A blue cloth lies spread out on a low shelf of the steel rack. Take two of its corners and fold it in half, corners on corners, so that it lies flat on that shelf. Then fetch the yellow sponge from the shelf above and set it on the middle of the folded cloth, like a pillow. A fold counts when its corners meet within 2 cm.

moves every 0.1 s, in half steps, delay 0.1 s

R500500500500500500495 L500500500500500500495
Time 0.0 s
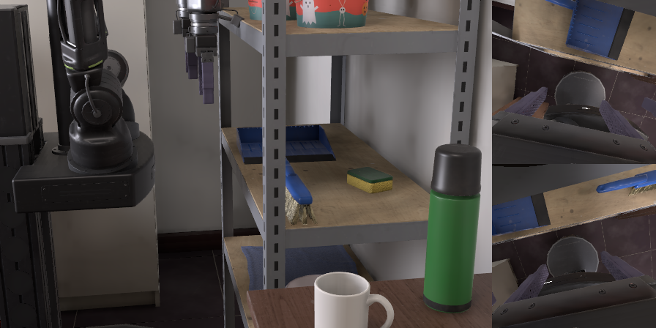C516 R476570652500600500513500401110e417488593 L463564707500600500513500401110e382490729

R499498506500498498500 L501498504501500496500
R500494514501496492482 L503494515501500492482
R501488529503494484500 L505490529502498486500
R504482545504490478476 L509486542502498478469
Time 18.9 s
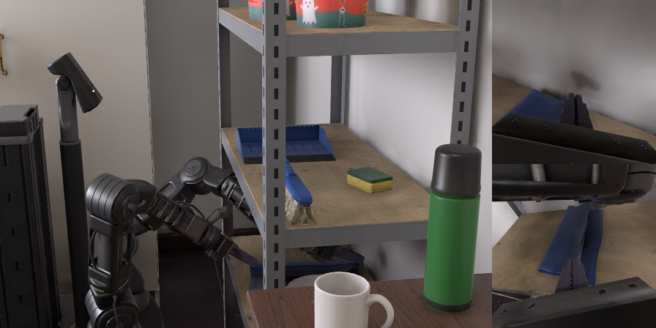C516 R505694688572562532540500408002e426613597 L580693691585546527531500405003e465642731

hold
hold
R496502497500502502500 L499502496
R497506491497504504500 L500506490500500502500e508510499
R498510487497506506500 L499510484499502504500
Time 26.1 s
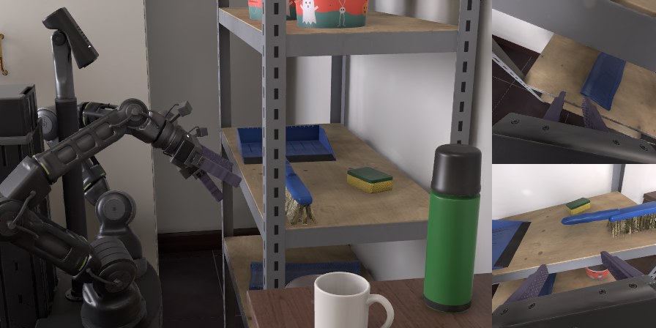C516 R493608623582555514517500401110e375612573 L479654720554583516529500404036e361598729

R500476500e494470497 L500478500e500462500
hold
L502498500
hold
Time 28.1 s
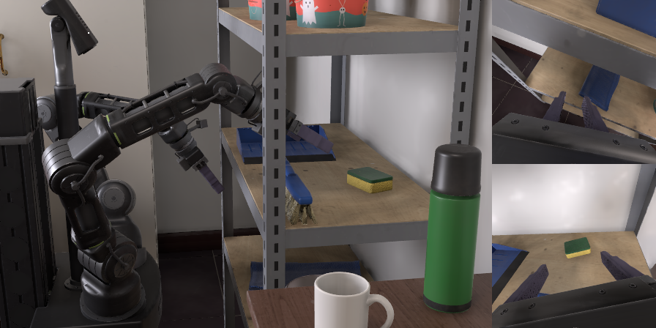C516 R539588609575555537544500410110e411589573 L480649720554582516529500404036e361591729

R576544530497500508500
R567544532497500506500
R550534527497502504500
R529522517
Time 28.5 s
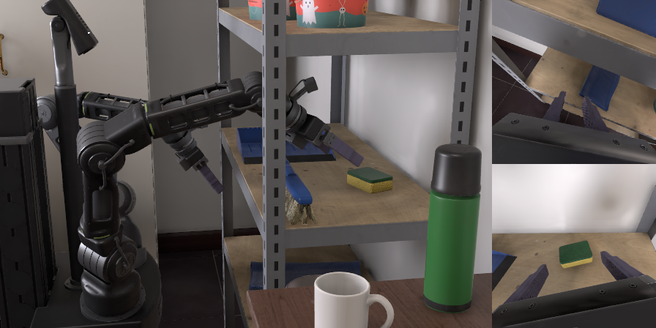C516 R555597616572560535545500411110e425582585 L480649720554583516529500404036e361591729

R513510508500500500500
hold
hold
hold
R500498500
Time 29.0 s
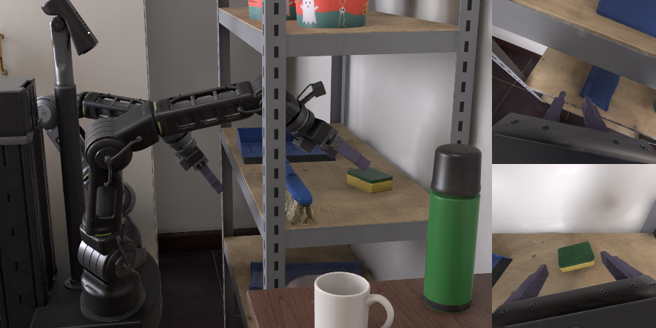C516 R558599617571561535544500410110e428581589 L480649720554583516529500404036e361591729

R502500500500500502500
R509506506499500504500
R519512509497500508500
R534522514494498513500
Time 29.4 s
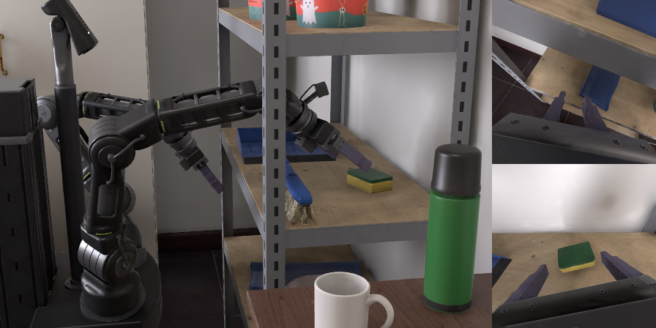C516 R559600618570562535544500410110e430581590 L480649720554583516529500404036e361591729

R547532521491498517500
R549538523491498517500
R541538519494498513500e568516555
R528534513497500508500
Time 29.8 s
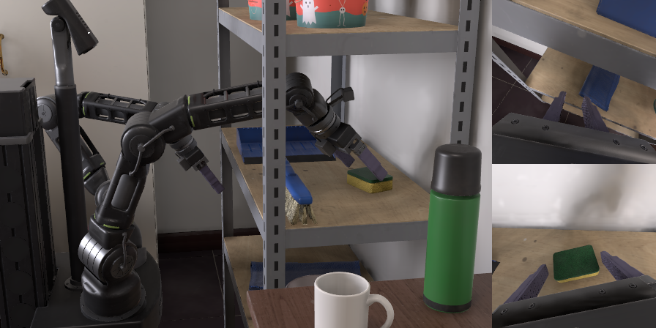C516 R569608622561573532546500411110e445581604 L480649720554583516529500404036e361591729

R519528509497500504500
R511520506
R507514505
hold
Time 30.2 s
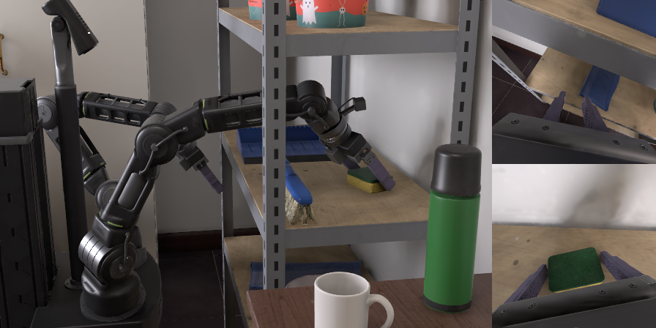C516 R573614624559575531546500411110e452584609 L480649720554583516529500404036e361591729

hold
hold
R498498500500500500497
hold
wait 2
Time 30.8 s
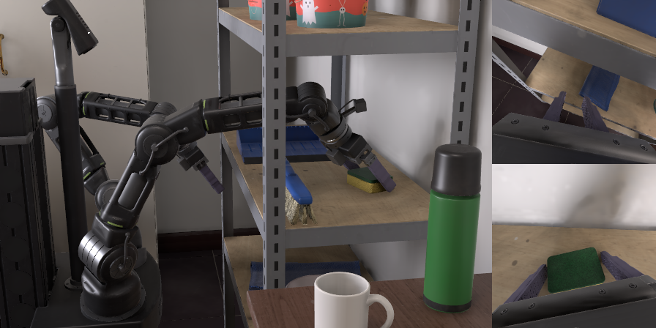C516 R573614624559575531546500411110e452584609 L480649720554583516529500404036e361591729

R500498500500500500497
hold
R498498502500500500497
hold
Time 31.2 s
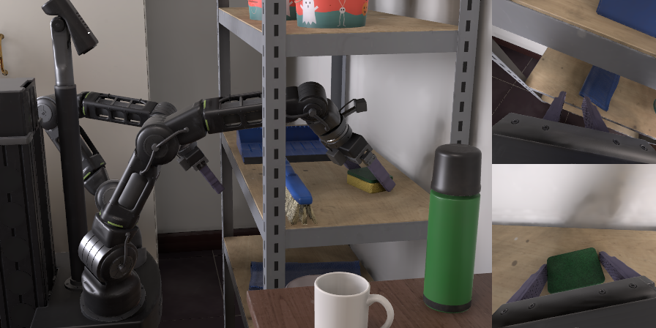C516 R574614624559575531546500411104e452584609 L480649720554583516529500404036e361591729

R498498500500500500497
hold
R500500500500500500497
hold
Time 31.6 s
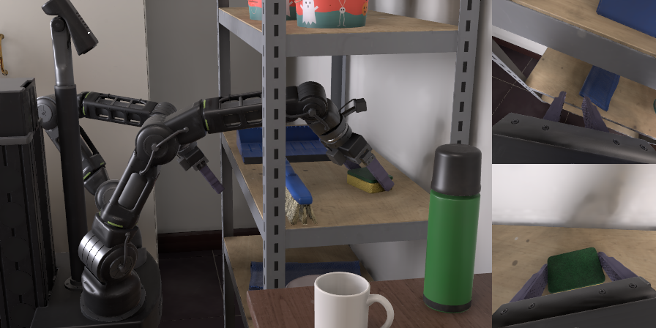C516 R573614624559575531546500411095e452584609 L480649720554583516529500404036e361591729

R498498500500500500497
hold
R498498500500500500497
hold
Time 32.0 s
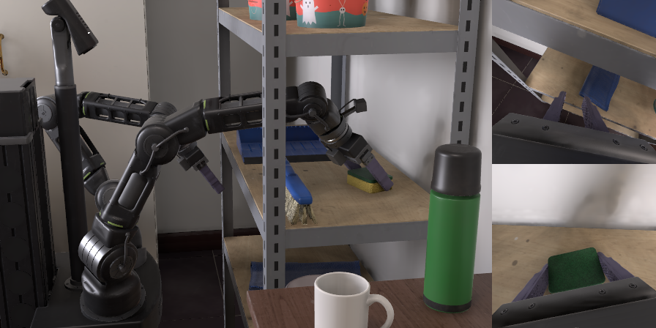C516 R573614624558575531546500411092e452584609 L480649720554583516529500404036e361591729

hold
hold
R500498500500500498497
R500498500500500498496
hold
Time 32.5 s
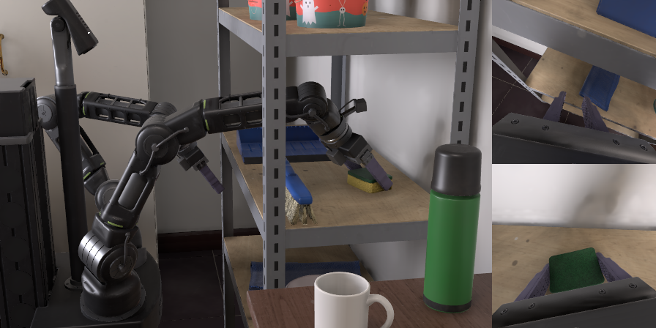C516 R574614624559575531546500411088e452584609 L480649720554583516529500404036e361591729

hold
hold
hold
R496498499
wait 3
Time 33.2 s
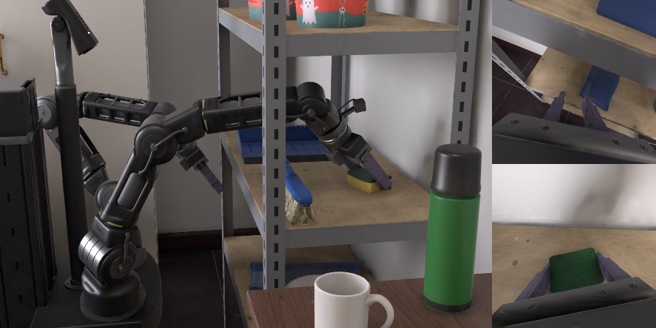C516 R573614624559575531546500411087e451584609 L480649720554583516529500404036e361591729

R496488499
R494476497501500496500
R487460494504500491500
R479446490506500487500
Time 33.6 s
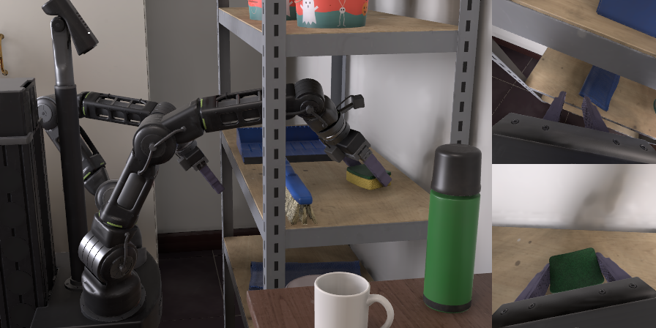C516 R572611624561573531546500411087e451583608 L480649720554583516529500404036e361591729

R464436484509500481500
R450434475512500476500
R437438468515500474500
R426442469515500474500
